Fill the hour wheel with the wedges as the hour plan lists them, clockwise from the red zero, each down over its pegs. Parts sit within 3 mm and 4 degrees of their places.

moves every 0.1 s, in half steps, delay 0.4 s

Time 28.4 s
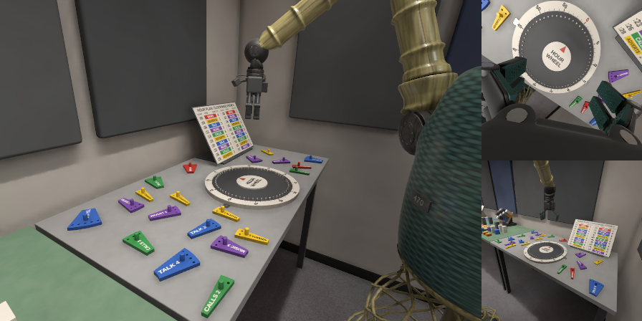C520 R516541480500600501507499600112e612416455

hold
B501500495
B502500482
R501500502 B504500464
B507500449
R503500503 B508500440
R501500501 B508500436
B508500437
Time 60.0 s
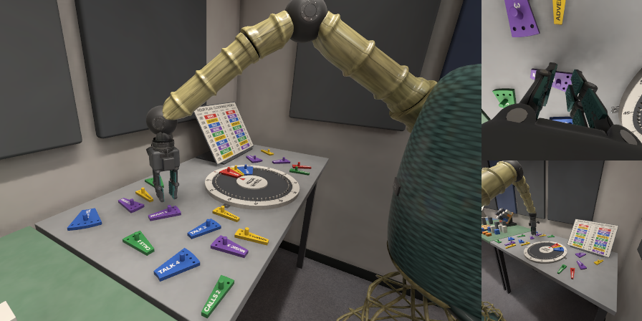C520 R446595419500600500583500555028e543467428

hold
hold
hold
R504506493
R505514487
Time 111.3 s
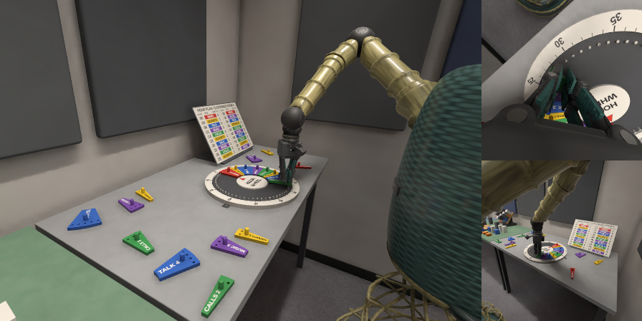C520 R552597465500600500401500484010e627466523

R500508500
R500508500
R500508500
hold
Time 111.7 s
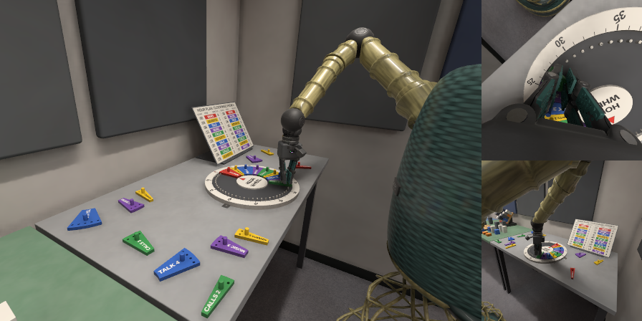C520 R552599465500600500401500484010e626466524

R500502500
hold
hold
R500500500
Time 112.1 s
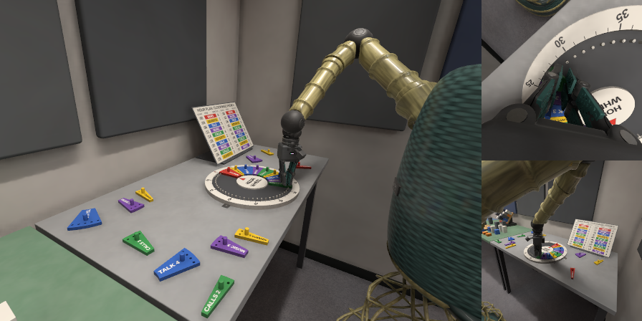C520 R552600465500600500401500484010e625467524

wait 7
R500500500500500500510
R500500500500500500508
hold
hold
R499498497
R500492500
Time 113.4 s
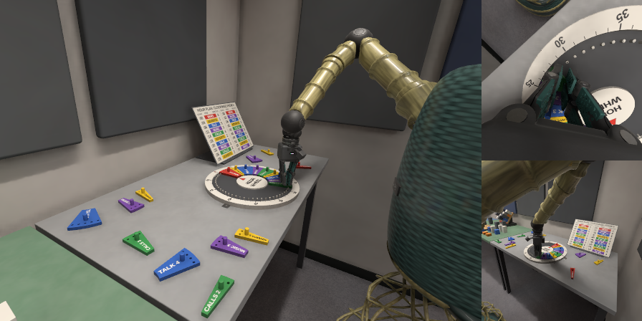C520 R552600465500600500401500484014e625467524

R500482500
R499462502500502500500
R498450511500502500509
R499460534500504500500e551502512
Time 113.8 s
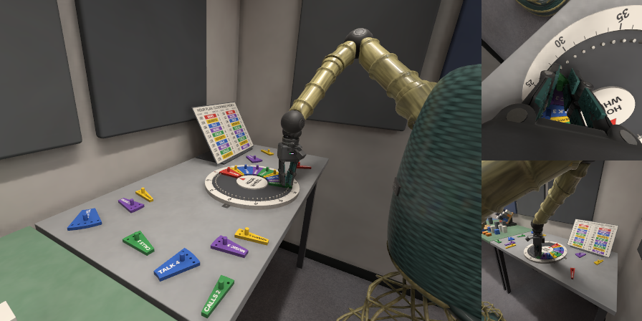C520 R552600465500600500401500484019e625467524

R498478559500506500500e555518521
R497492589500510500500e559528526
R495498611500512500500e564534529
R496500621501512498500e561536527
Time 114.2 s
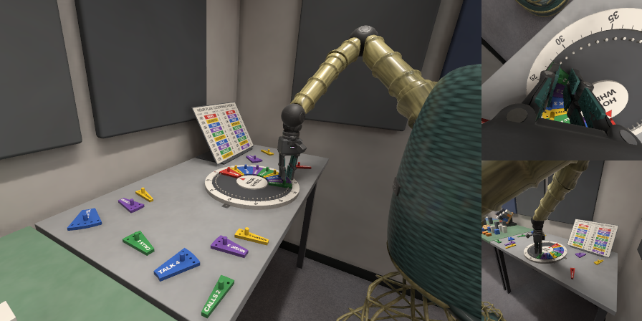C520 R552593467500600500401500485021e631464523

R496500625501512498500e554536522
R493502626502514501500e547534518
R493502626502514501500e538530515
R495500627503514499500e527530513
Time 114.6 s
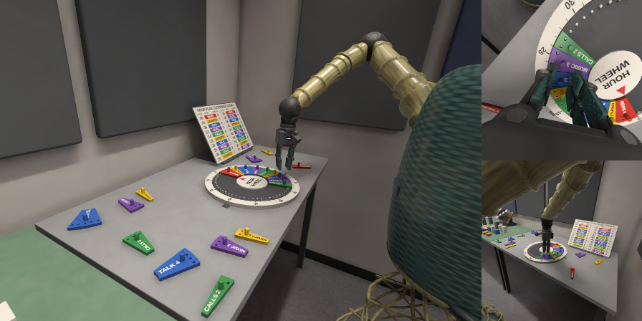C520 R551590485500600499400500491028e645470529

R495500627503514499500e521528512
R493502626503514499500e515524511
R495502627503514499500e504522509
R495500627503514499500e499520509
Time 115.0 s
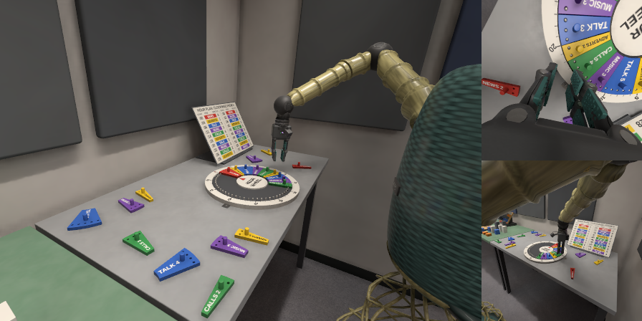C520 R550590512500600499400500501028e656478534

R493500626503514499500e490518508
R494504624503512499500e482518508
R494510621503512499500e474518508
R495520604502512501500
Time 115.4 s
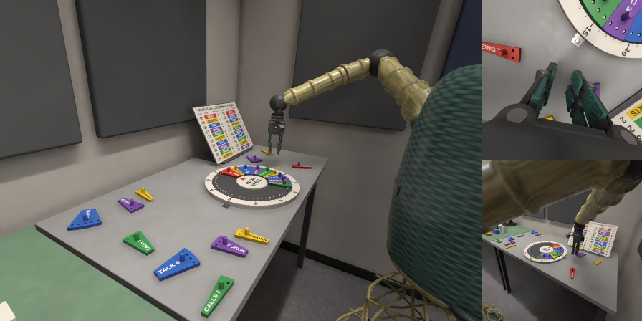C520 R549590537500600499401500511028e659485536

R496524581503510502500
R497520549
R497510524503502499500
R498502508
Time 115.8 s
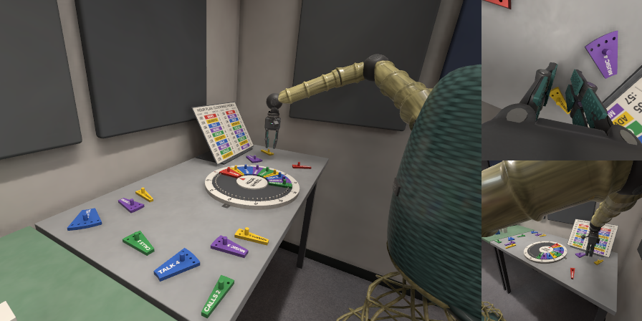C520 R549591564501600499402501520028e656489539

hold
hold
hold
hold
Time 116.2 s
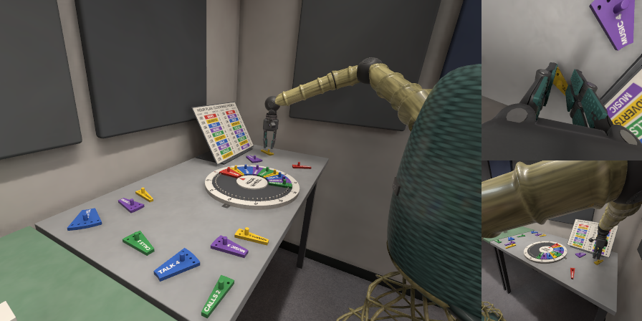C520 R548595580500600499403500526028e651492540

hold
R499500497
hold
hold
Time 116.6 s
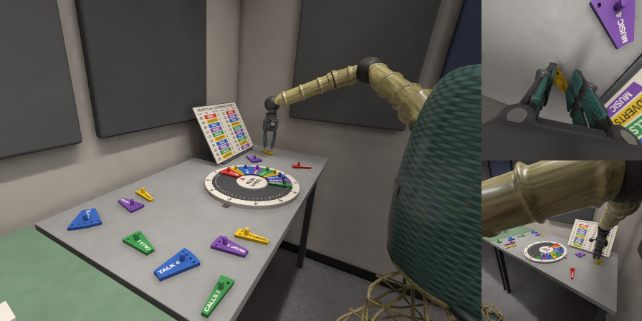C520 R548595580500600500403500526028e651492540

hold
R502504504
R504510509502498501500
R504520509
R502526508500498500500
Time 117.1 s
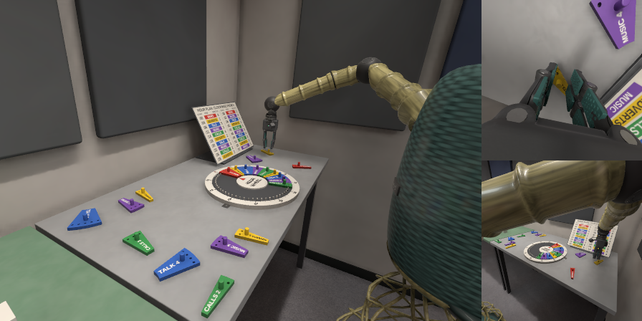C520 R548596580500600500403500526028e651492540

R501524503500498500500
R500516500
R501506498
hold
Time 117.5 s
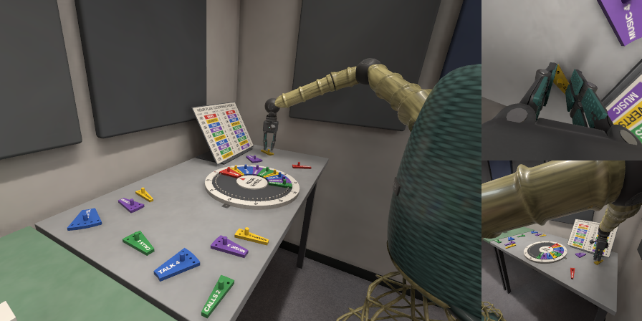C520 R548599582500600500403500525028e651493540

hold
R500498500500500500472
hold
hold
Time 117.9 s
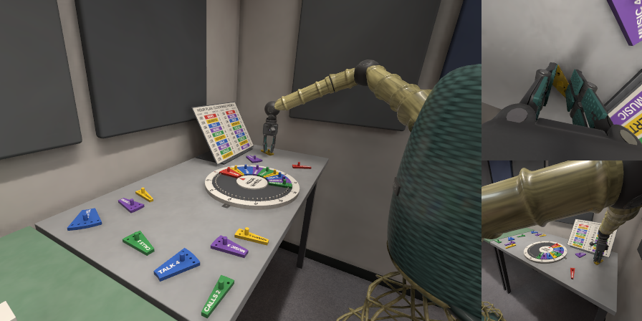C520 R548602582500600500403500524028e650495541

hold
hold
hold
R499488497e506502501
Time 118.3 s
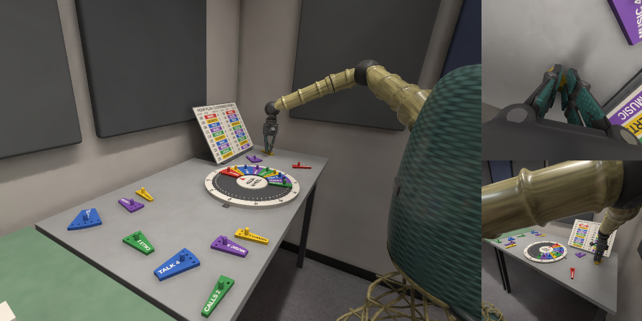C520 R548602582500600500403500524011e650495541

R499472497
R500446496
R500428488
R499438467500496500500
R499462439501492498500e523484493
R499482411501488498500
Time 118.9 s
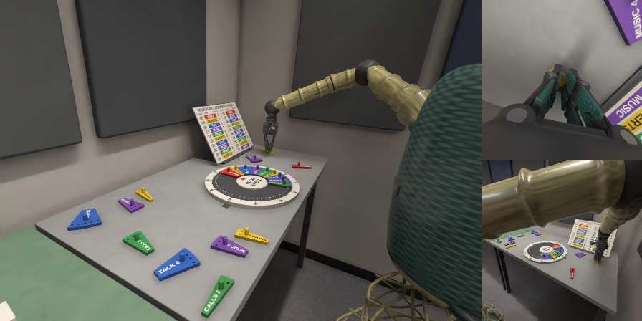C520 R548601582500600500403500525010e651494541

R500494389498486499500
R502498378498484499500e522486494
R503500376498484499500
R502500374497484501500
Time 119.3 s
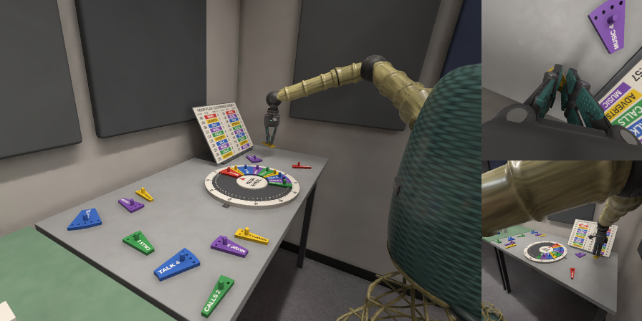C520 R549589578499600500403499523010e656489539

R501498373497484501500e501480491
R502498371498484499500e493480491
R501500373498484499500e482480492
R501500373498484499500e477474489
